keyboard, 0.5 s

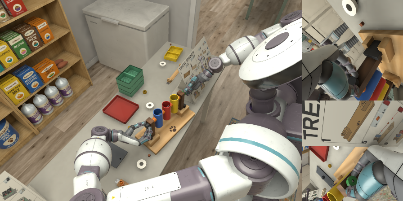R 155 921 847, -69 0 -72, -25 94 24, 14, tips 21 35 154, 22 85 155, 9 54 93. L -82 924 600, 70 0 72, -62 -49 60, 18, tips 20 -37 153, 34 -74 154, 10 -76 154. Base. Camera 1907, -4 76 65, 100 6 0

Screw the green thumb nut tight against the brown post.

R> x14 thumb 3 23 -8 index 5 -25 -8 middle 0 0 -7 L> x15 thumb 1 -2 -1 index 0 1 0 middle -1 1 -1
